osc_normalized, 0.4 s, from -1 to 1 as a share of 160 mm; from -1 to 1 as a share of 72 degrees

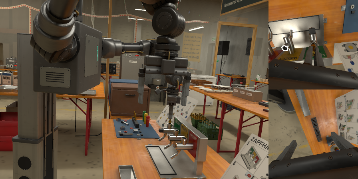R 437 -361 1170, 0 0 -100, 99 17 0, 110. L 515 242 972, 0 0 -100, 11 99 0, 7. Base. Camera 409 -989 1287, -8 99 -15, 99 9 7

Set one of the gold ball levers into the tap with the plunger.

[0.000, 0.000, 0.000, 0.000, 0.000, 0.000, -1.00, 0.000, 0.003, -0.084, 0.000, 0.000, 0.000, 0.92, 0.000, 0.000, 0.000]
